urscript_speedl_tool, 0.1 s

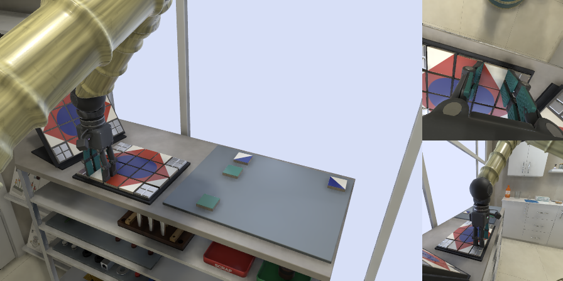R -311 595 866, 0 100 0, -89 0 45, 48. Camera 630, 0 50 87, 100 -1 0

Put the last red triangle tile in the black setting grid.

speedl(in_tool([0.004, 0.003, 0.005, 0.00, 0.00, 0.00]), a=5)
rq_move(124)
